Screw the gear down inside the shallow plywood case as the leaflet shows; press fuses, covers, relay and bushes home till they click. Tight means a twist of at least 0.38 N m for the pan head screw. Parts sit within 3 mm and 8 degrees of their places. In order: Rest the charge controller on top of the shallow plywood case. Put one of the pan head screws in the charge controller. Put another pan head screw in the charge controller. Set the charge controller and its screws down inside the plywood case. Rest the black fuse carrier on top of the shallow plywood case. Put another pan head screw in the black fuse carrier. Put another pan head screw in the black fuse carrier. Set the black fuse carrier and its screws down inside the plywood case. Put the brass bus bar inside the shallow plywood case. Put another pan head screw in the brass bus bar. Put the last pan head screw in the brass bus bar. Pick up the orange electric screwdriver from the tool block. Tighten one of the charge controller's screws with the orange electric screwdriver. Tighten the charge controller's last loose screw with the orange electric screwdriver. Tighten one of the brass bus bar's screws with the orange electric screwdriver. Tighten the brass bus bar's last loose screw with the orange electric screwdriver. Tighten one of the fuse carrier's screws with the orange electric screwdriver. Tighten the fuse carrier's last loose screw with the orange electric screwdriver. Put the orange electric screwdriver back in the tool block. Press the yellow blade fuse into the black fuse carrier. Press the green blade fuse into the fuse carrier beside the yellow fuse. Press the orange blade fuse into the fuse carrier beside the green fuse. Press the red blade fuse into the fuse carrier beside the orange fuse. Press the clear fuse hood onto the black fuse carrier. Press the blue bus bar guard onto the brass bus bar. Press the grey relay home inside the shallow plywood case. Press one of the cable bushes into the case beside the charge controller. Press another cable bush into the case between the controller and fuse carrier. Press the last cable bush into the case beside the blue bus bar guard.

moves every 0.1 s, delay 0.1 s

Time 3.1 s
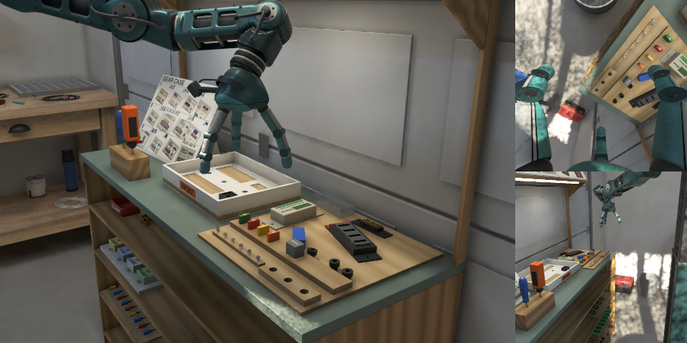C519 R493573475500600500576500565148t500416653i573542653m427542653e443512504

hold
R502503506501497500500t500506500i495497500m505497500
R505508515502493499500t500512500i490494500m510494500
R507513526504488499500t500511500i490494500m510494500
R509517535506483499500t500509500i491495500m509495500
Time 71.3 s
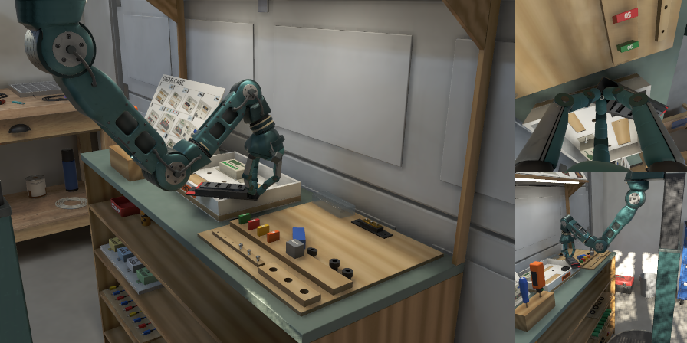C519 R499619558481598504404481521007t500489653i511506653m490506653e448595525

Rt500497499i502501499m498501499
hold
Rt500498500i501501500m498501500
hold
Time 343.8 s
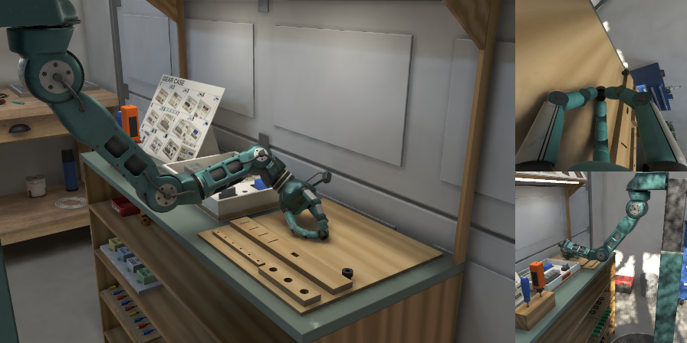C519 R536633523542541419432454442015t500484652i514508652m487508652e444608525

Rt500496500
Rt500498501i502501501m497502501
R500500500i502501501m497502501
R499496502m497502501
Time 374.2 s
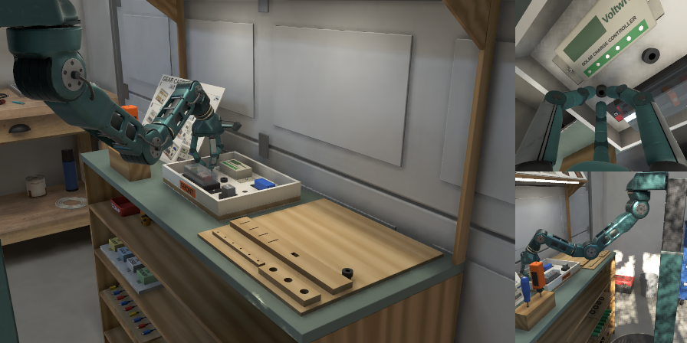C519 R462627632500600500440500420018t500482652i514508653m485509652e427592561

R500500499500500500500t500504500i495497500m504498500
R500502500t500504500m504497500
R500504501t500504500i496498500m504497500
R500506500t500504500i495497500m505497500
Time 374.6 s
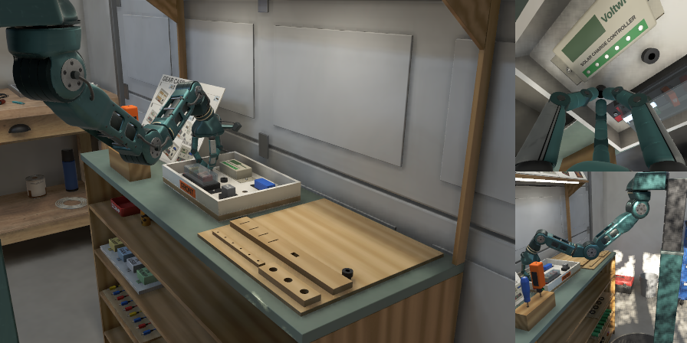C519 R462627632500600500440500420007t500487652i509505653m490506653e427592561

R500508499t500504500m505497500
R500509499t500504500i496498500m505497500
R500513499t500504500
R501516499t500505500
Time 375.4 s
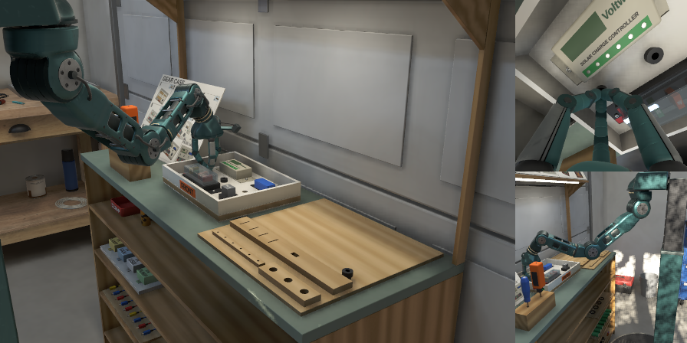C519 R461628632501600502440502420000t500492653i506504653m493504653e427592560

Rt500511494m517490490
R502517499t500511494
R501509500
R501500499t500510494m516491490
R502490497498501500500t500504496i492495494m508495494
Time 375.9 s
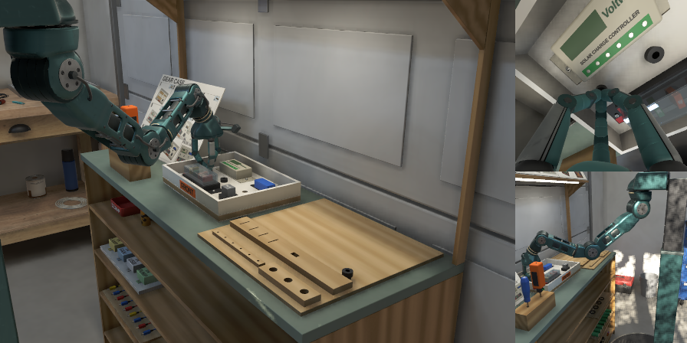C519 R461628632500600501440501420000t500493652i506503653m494504653e427592560

R504481493500503500500t500491499i506503498m494503498
R510479480501509500500t500483501i515509500m485509500
R518483466500515500500t500483501i516509500m485509500
R523489458499519500500i512507501m488507501
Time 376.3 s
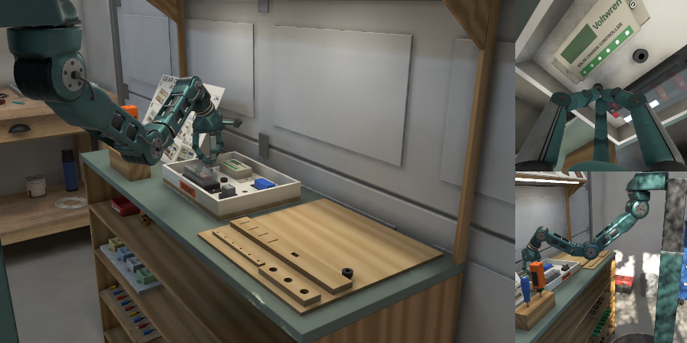C519 R465621626500600500432501426017t500481652i514508652m486508652e429594558

R526493455499521500500t500496500
R526496452500521500500
R526497452500521500500
R526498452499522500500
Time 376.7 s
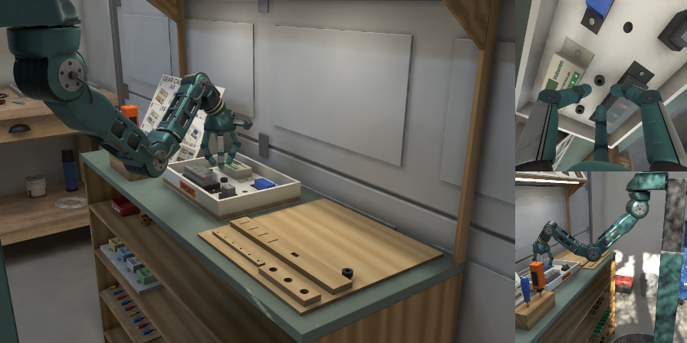C519 R476618606501600501413501450035t500474653i522513652m478513652e433599550

R526498452499522500500
R526500452499522500500
R526500452499522500500
R526501452499521500500
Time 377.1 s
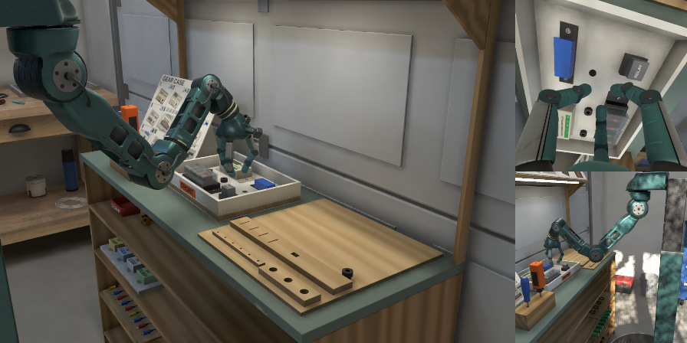C519 R487618586501600500402501481035t500474653i522513652m477513652e437603542

R526501453499521500500
R526501453499521500500
R526501453500521500500
R526502453500521500500
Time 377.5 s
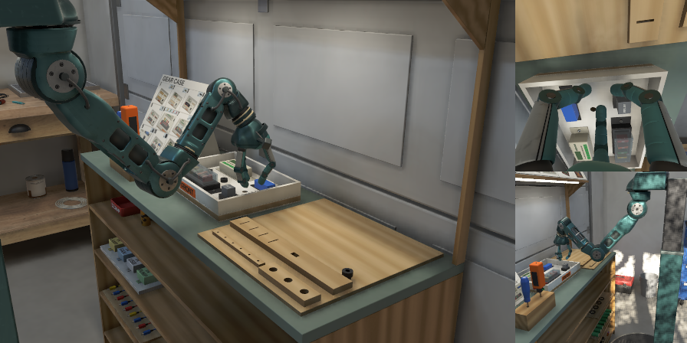C519 R498618565500600500401500512035t500474653i522513652m477513652e443604534

R526502452499521500500
R526502453499521500500
R526502453499522500500
R526502453499522500500
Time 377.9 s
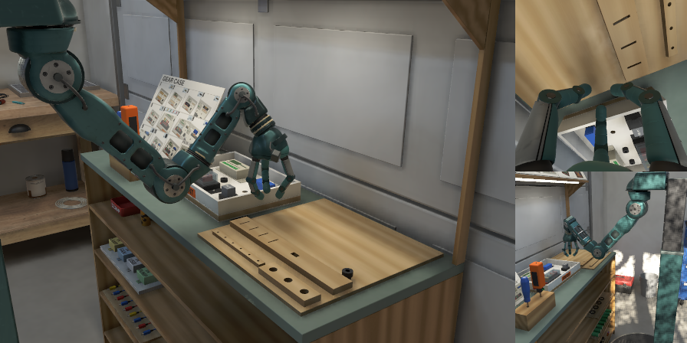C519 R509619544500600500410500543035t500474653i522513652m477513652e450603526

R526502453500521499500
R526503453500521499500
R525504452500521500500
R525503453499521500500
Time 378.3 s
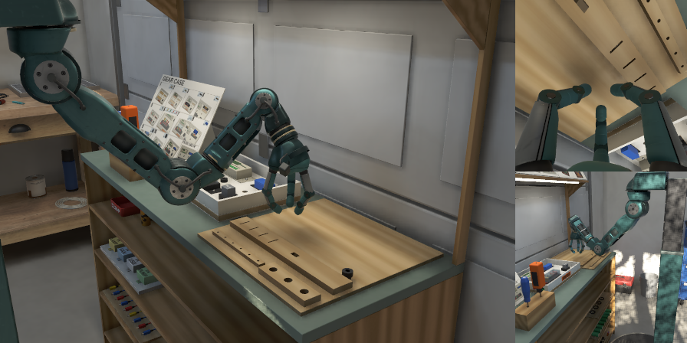C519 R521620524500600500428500570035t500474653i522513652m477513652e458599517

R526503453499521499500
R526504454499521499500
R526504453500521499500
R525504453500521500500
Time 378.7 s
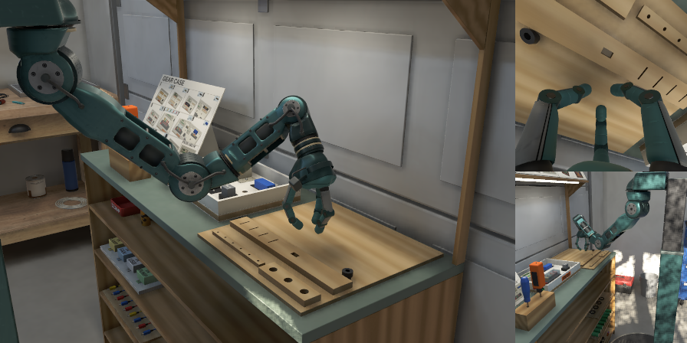C519 R532622503500600500454500589035t500474653i522513652m477513652e466592508

R525505454500521500500
R523505458499519499500
R520505463499516499500
R515505472500512499500
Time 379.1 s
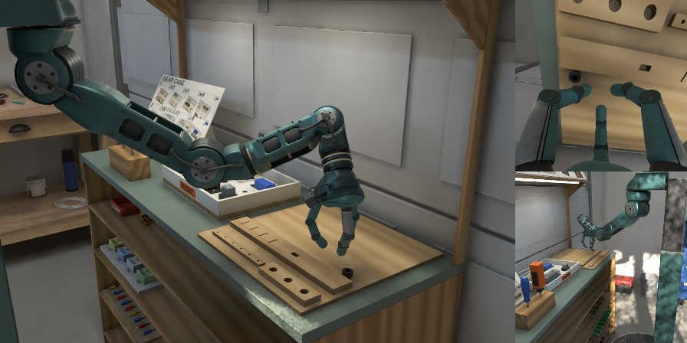C519 R542624484500600500482500598035t500474653i522513652m477513652e476580500

R511504481500509499500
R506503491
hold
R500500500499500500500
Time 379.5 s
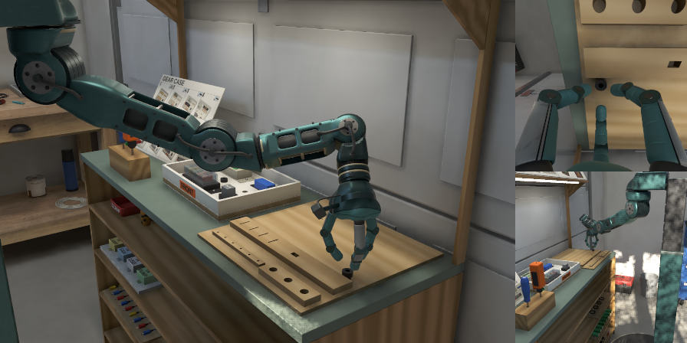C519 R546626477500600500493500600035t500474653i522513652m477513652e479573497

hold
R500500500500500500500
R500501500
R499506500
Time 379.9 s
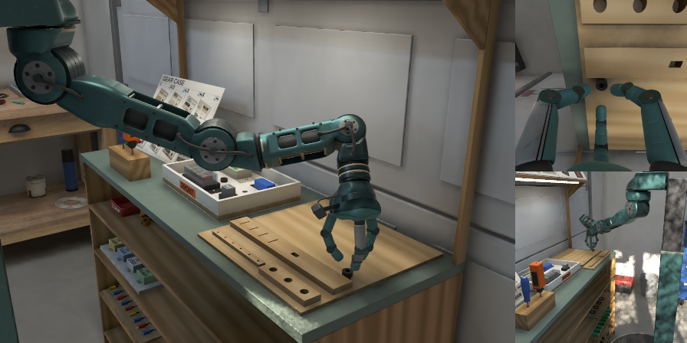C519 R546626477500600500493500600035t500474653i522513652m477513652e479573497

R499511501
R499512501
R500510500t500503500i498499500m502499500
R500508500t500505500i496498500m504498500
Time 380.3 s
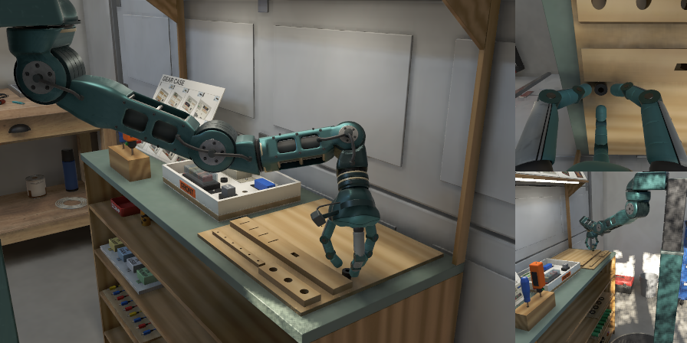C519 R546631477500600500493500600034t500474653i522513652m478513652e479574497

R500506500t500505500
Rt500504500i496498500m504498500
Rt500503499i497499499m503498499
Rt500506498i493496497m507496497
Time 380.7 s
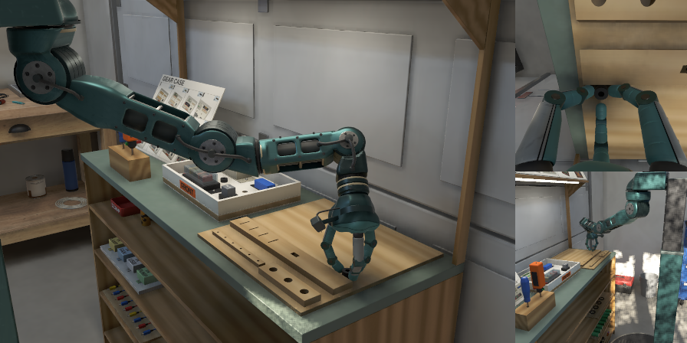C519 R546632477500600500493500600025t500480653i518510652m482510652e479574497

Ri493496497m507496497
Rt500503499i496498499m502499499
Rt500503499
Rm499500501
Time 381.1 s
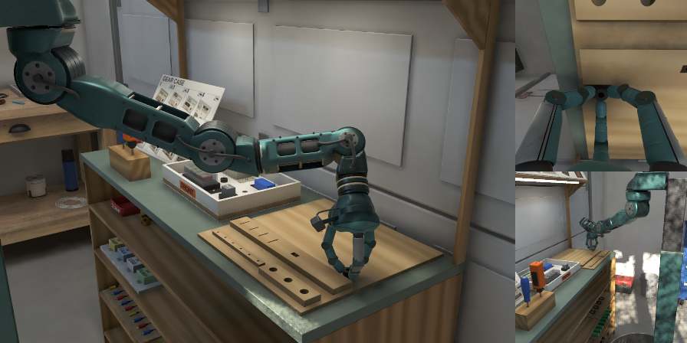C519 R546632477500600500493500600019t500481652i517510652m487508650e479574497

R502500501t500504499i495497498m501499500
R503500502
R504499503i494497497m502499499
R504499503t500503499i496498499
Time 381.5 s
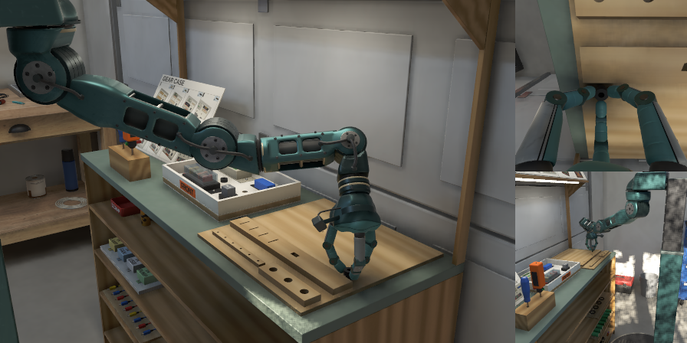C519 R547632478500600500493500600018t500481652i517510652m487507650e480572497

Rt500501499i499499499m499500500
Rt500499500i501500500
Rt500499500i501501500m498501501
Rt500498500i502501500m497502501
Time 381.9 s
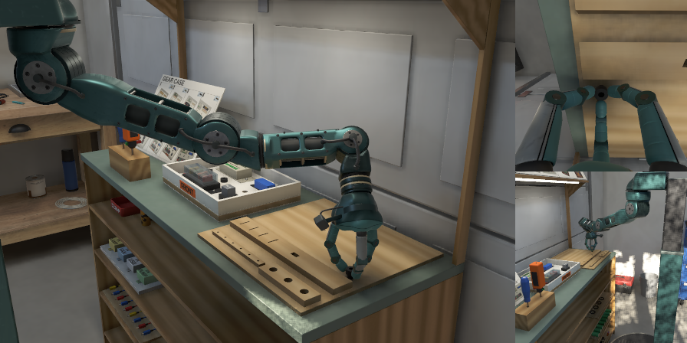C519 R548632478500600500493500600021t500480653i518510652m487508650e480570498

Rt500497500i502501500
Rt500496500i503502500m496502500
Rt500496500m495503501
Rm495503501
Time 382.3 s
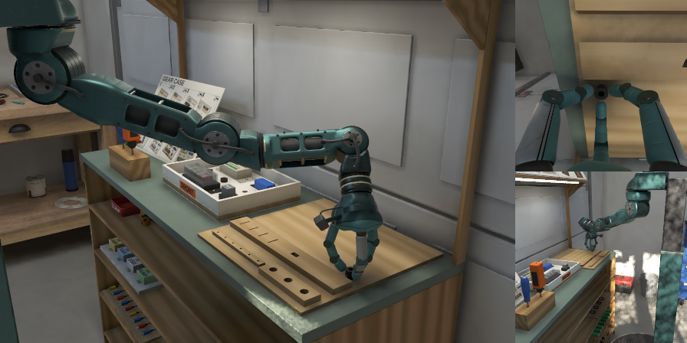C519 R548632478500600500493500600029t500476653i521512652m483510651e480570498

hold
Rm497502501
R498500499
R496500498
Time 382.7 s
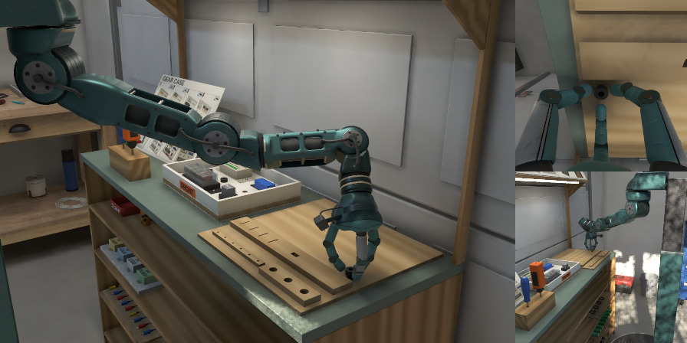C519 R547632478500600500493500600033t500475653i522512652m479512652e480571498

R496501498
hold
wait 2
Rt500505500i496498500m504498500
R499499499501501501500
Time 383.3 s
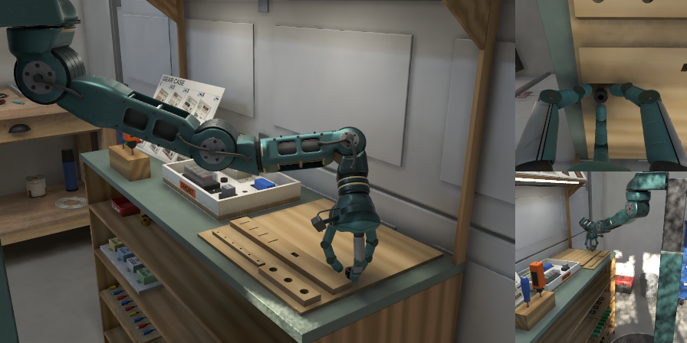C519 R546632478500600500493500600033t500475653i521512652m478512652e479573497

Rt500505500i496498500m504498500
R500499499500500500500t500505500i496498500m504498500
R500500500i496498500m504498500
Rt500505498i494497498m506497498
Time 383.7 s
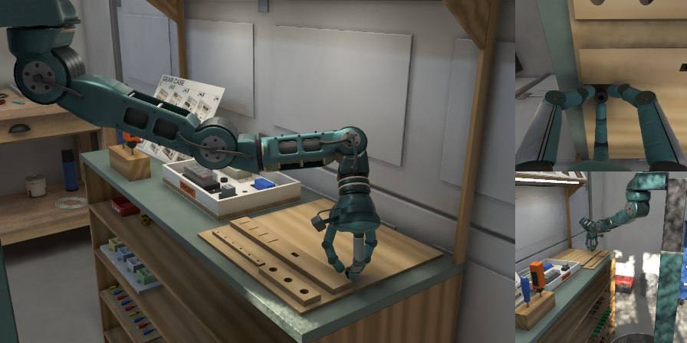C519 R546632477500600500493500600021t500482653i517510652m483510652e479573497

Rt500501500i498499500m501499500
Rt500505498i493496497m506496497
Rt500511495i486492492m514492492
Rt500516492i481489488m519489488
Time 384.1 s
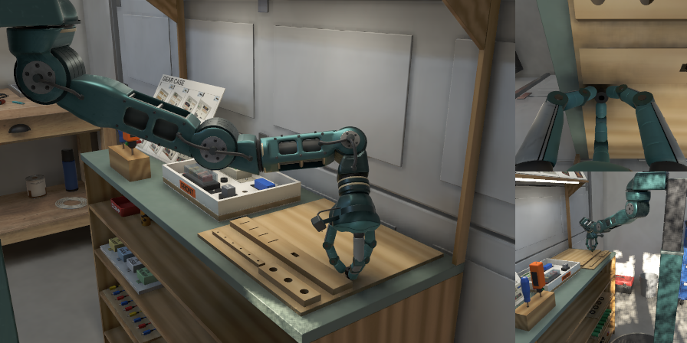C519 R546632477500600500493500600017t500484652i515509652m485509652e479573497

R500498501t500512494i484491491m515491492
R498490503500499500500i485491492m514492493
R496482508499498500500
R489481522499495500500t500511495
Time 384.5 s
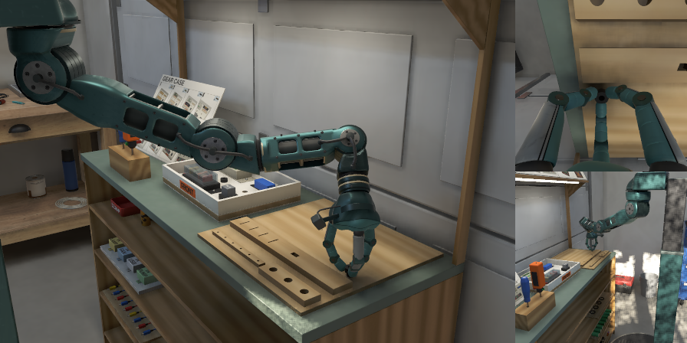C519 R546629478500600500492500600015t500485652i514508652m486508651e478575498

R483484535498491500500t500510495i486492492m513493493
R478487544497489500500t500509496i487492493m512493494
R476488548497488500500i487493493m511494494
R476490549497488500500i488493493
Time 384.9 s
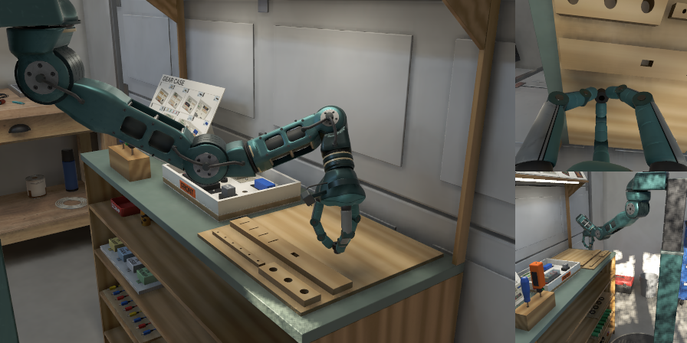C519 R538622494501600497479504598016t500485652i515508652m486508652e471587508

R476491549497487500500t500508496
R476492549497487500500i489493494m510494495
R476494549497488499500
R476495549497488499500i488493493m511494494
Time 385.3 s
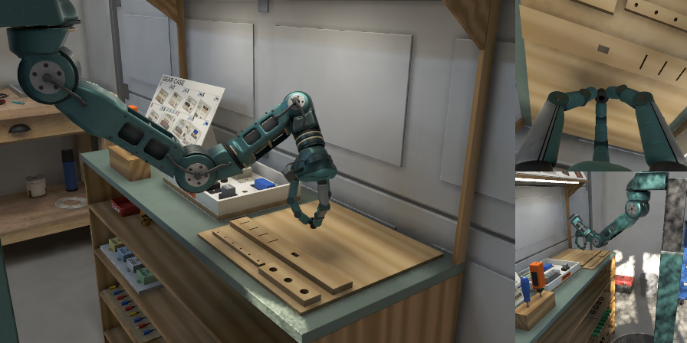C519 R528618515504600492461509592016t500484652i515508652m486508652e462594520

R475495549498487499500
R476495549498487499500
R476496549497488499500t500510496i487492493m512494494
R476497549497488499500t500510495i486492492m513493493
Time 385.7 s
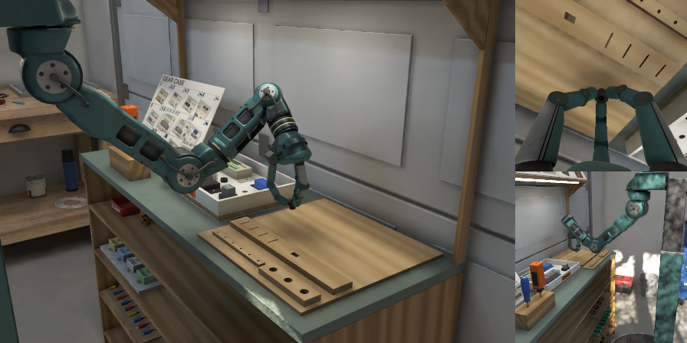C519 R518616536508599489445513582016t500484652i515508652m486508652e454597531

R476498549498487498500
R476499549498487498500m512493493
R475500549498488498500t500509496i487492493
R476502549498488498500
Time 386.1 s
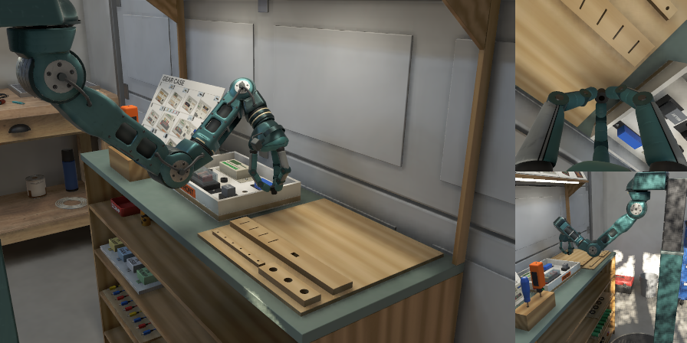C519 R507615557513598487431519570015t500485652i515508652m486508652e445598541

R476504549499487498500t500510495i486491492m513493493
R476506548499487498500
R476509547499488498500
R479514542499489498500
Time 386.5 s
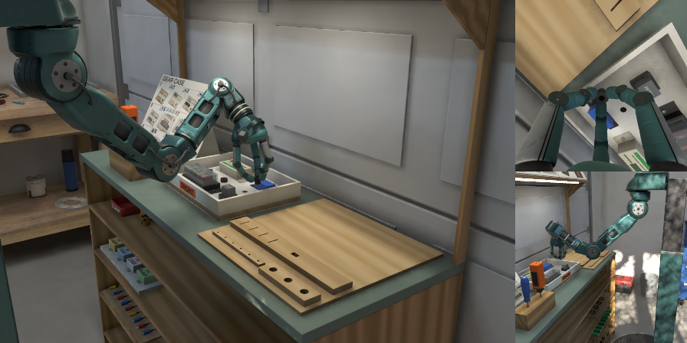C519 R497617578519597487420523555015t500485652i515508652m486508651e436597550

R483518534499491498500
R489519522500494499500
R495517511
R498511504501499500500
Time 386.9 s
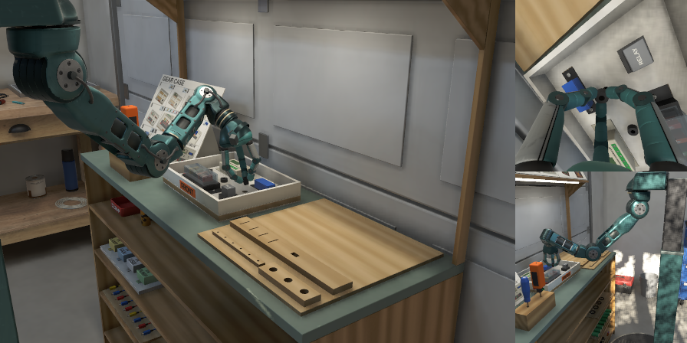C519 R490625591522597488415525545015t500485652i515508652m486508651e432598553

hold
hold
hold
R500504499
